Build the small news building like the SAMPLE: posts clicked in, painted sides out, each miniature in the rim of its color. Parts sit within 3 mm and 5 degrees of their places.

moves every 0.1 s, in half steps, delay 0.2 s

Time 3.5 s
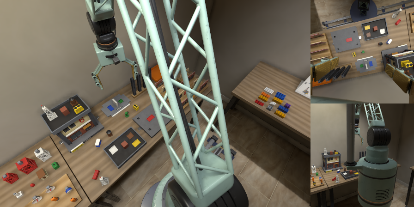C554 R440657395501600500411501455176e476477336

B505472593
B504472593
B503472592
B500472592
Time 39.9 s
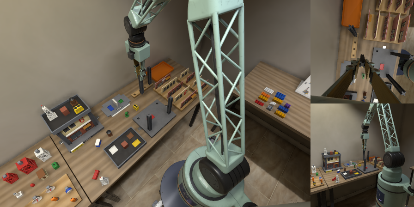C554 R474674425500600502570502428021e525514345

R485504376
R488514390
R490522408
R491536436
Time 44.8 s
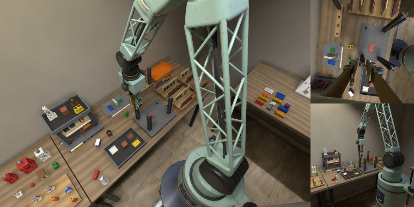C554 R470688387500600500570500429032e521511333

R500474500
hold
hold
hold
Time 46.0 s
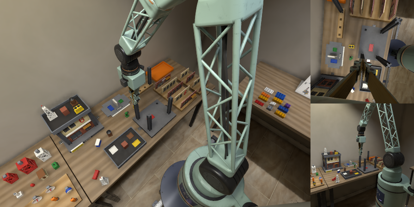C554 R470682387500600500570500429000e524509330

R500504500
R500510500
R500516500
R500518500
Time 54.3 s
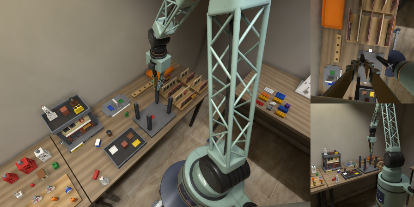C554 R503684420500600500570500429021e537512348

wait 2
R500502500
R500504502
R502508502
R502510500
R500510500
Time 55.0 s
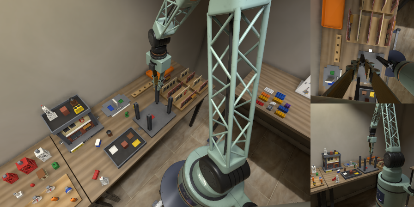C554 R504685420500600500570500429021e537513348

R500510500
R500510500
R500510498
R500510498
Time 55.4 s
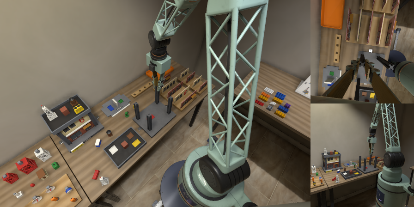C554 R504687420500600500570500429021e536513350

R500512500
R500512500
R500512500
R500508500
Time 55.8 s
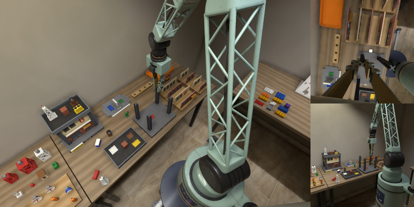C554 R504689420500600500570500429021e535514351

R500500500
hold
hold
hold
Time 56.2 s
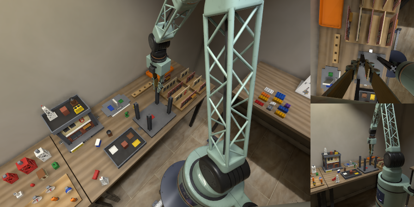C554 R504690420500600500570500429021e535514351

hold
hold
R500500500500500500511
hold
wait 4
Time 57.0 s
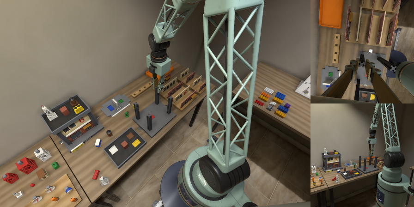C554 R504690420500600500570500429032e535514351

R500498500
R500490500
R500480500
R500470500
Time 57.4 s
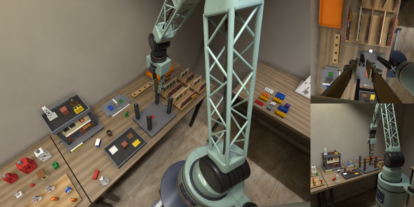C554 R504689420500600500570500429032e536514351

R500468500
R500472500
R500480500
R498490500
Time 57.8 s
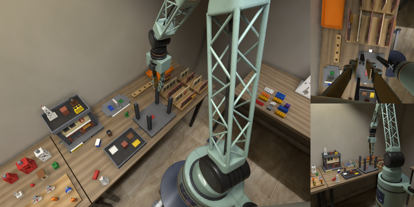C554 R504683420500600500570500429032e538512347

hold
hold
R502500500500500500468
hold
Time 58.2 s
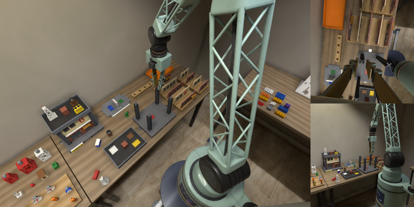C554 R503682420500600500570500429032e538511346

R500500500
hold
hold
hold
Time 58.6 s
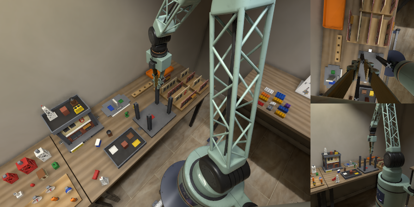C554 R504682420500600500570500429002e538511346

R500502500
R500508500
R500516500
R500518500
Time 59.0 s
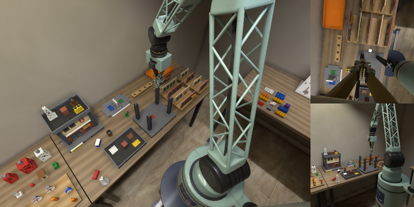C554 R504682420500600500570500429000e538511346

R500518500
R500516500
R500520500
R500526500
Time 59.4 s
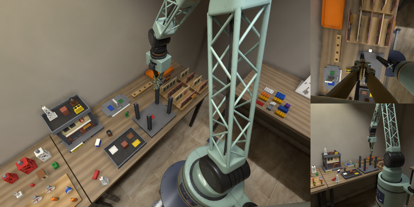C554 R504684420500600500570500429000e537512348

R500530500
R500532500
R500536500
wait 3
R500524500
R500508500500500500524
R500484500
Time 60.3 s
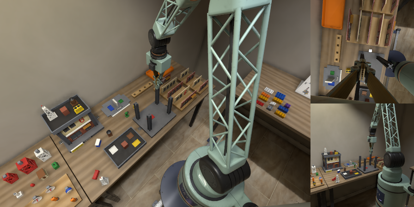C554 R504684420500600500570500429000e537512348

R504460504
R520456516
R539472531
R561504547
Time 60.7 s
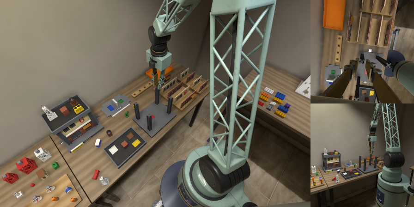C554 R505678421500600501570501429030e539510344

R577528560
R585546568
R587554568
R583558564
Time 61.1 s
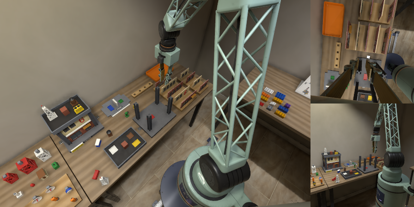C554 R520682432499600499570500429030e545514354

R575562560
R561560547
R547558535
R530552523
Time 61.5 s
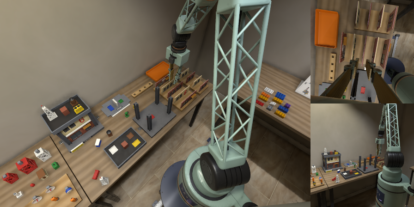C554 R535694444498600499570500429030e550521369

R518546514
R506534506
R502522502
R500510500
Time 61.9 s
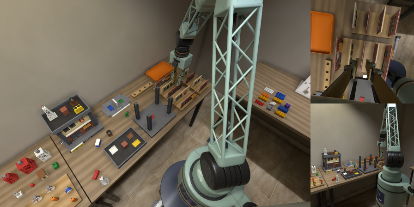C554 R539704448499600499570500429030e551526377

hold
hold
hold
hold
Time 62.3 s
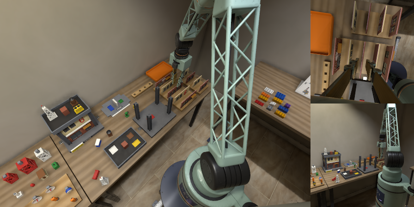C554 R540705448500600500570500429030e551526377

R500514498
R502530496
R502548498
R500552498
R500542502
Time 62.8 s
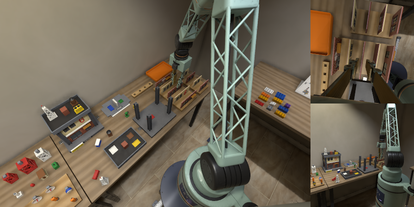C554 R540709447500600500570500429030e551529381

R500528500
hold
hold
hold
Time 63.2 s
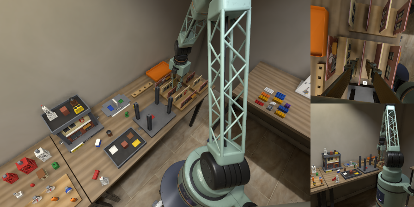C554 R540717447500600500570500429030e550533385

R500500500500500500470
hold
hold
hold
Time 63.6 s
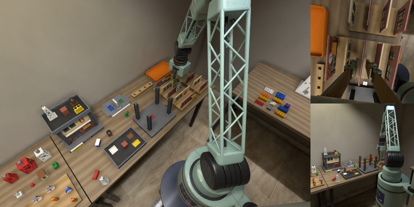C554 R540717447500600500570500429030e550532385

hold
hold
hold
hold
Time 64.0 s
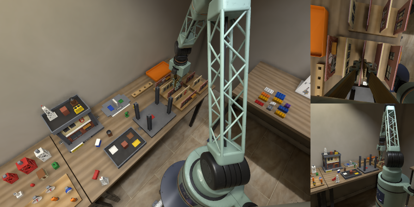C554 R540717447500600500570500429005e550532385

R500488500
R500474500
R500454498
R500440500500504500500
R496416496498522500500
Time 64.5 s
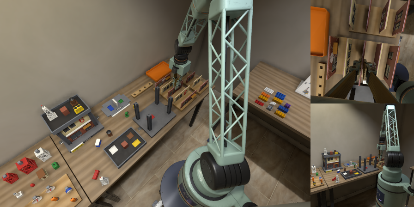C554 R540712447500600500570500429005e550530382

R490398494498544500500
R484402488498564500500
R480422486498574500500
R478440484498580500500
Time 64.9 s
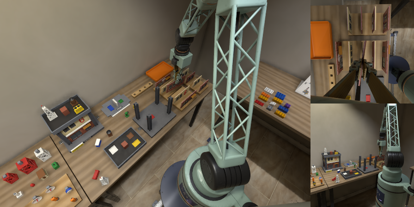C554 R538693446500600501548501412005e552520368

R476444482498580500500
R474450479498580500500
R470454475498578500500
R467458473498578500500
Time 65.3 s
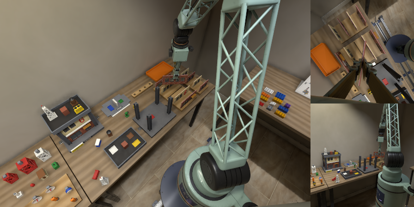C554 R533681442500600501492501400004e551515358

R465460469498578502500
R463462469500576502500
R461466465498576502500
R455470463498576502500
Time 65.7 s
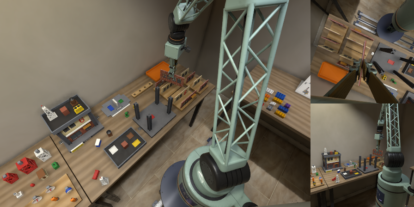C554 R526673436500600501440501420004e549511349

R453474463498574502500
R451476459498574502500
R451478457498574502500
R451480457498572502500
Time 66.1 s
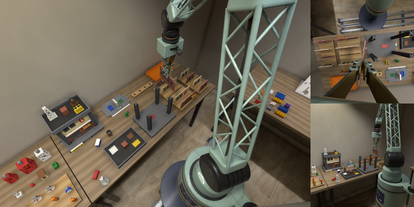C554 R516667428501600501407501462004e546508341

R451482459498570502500
R453482461498566502500
R455484463498560502500
R451484461498558502500
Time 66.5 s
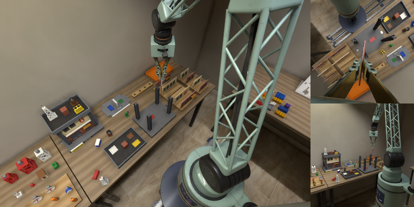C554 R506663419501600501401501512004e544506334

R443484453498562502500
R437488449498562502500
R437498449498556504500
R449514457498542504500
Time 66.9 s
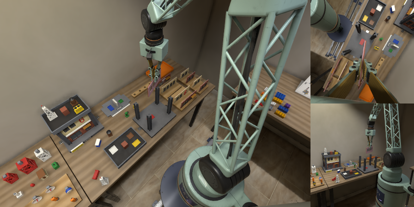C554 R495660410502600501415501553004e541504328

R465528469498528504500
R480532484498516504500
R494526494
R500516500
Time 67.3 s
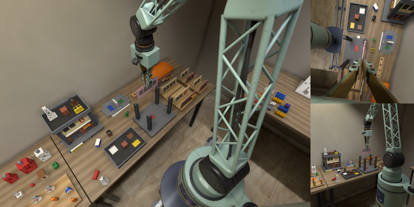C554 R487664403501600500430500571004e538505327

hold
hold
hold
hold
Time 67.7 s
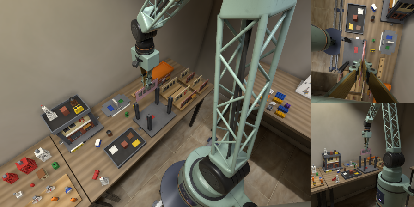C554 R487666403500600500430500572004e537505328

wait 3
R498502500500500498500
R498504502
R498508502
R500510500
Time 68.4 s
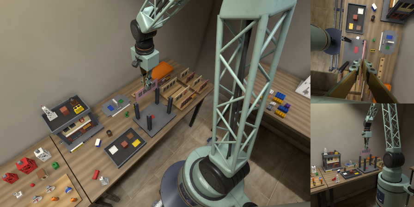C554 R486666403500600500430500572004e537506329

R500510500
R500508500
R500508500
R500510500
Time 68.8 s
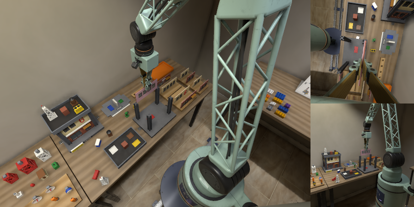C554 R486668403501600500430500572004e536506330

R500510500
R500508500
hold
hold
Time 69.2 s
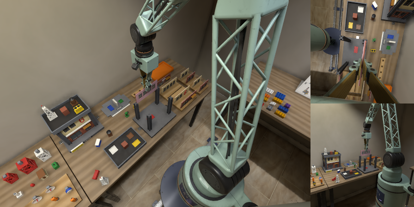C554 R486670403501600500430500572004e535507331

hold
R500514500
R500532500
R500556500
R500570500
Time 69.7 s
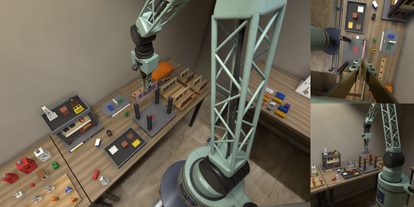C554 R486673403500600500430500572004e534507333

R500580500
R500580500
R500580500
R500580500
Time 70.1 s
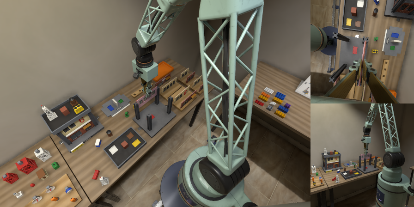C554 R486689403501600500430501572004e527512343

R500576500
R500572500
R500556500
R502544500
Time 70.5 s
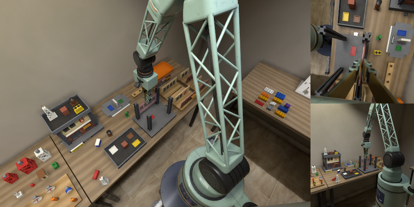C554 R486705404501600500430501572004e520519354

R502528500
R500520500
R500510500
hold
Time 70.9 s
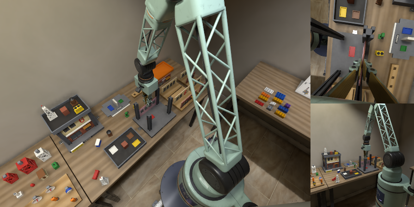C554 R486712403500600500430500572004e517523359

hold
hold
R500500500500500500518
hold
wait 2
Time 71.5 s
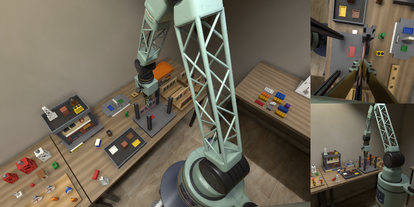C554 R486713404500600500430500572004e516523359

hold
hold
hold
hold
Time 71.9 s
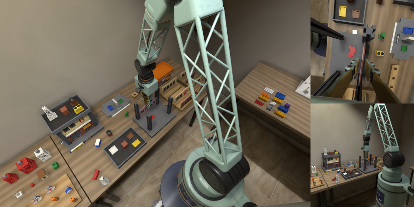C554 R486713404500600500430500572024e516523359

R500486500
R500468500500500500506
R500436500
R502412502
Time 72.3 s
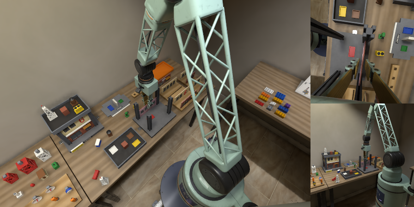C554 R486711404500600500430500572024e518522357

R516392512
R531390527
R553404549
R571426563
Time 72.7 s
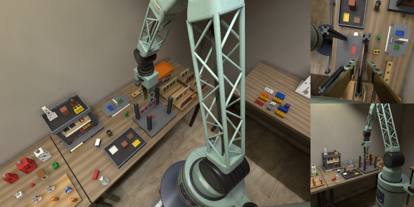C554 R488692405500600501430499572030e529512344

R586454580
R594476584
R598498588500500498500
R598510588
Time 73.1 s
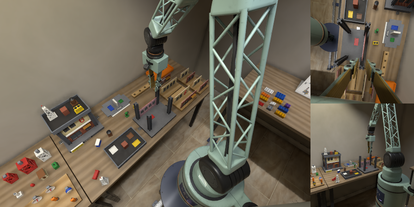C554 R503678419499600500430499572030e540510344

R598518588
R596526586
R596528586
R596530586
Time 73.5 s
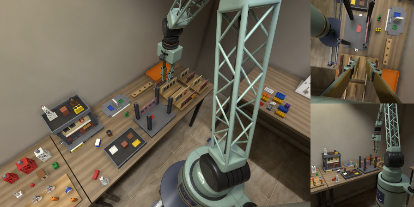C554 R523680436498600498430500571030e548515357

R596530586
R596532586
R596532586
R596532584
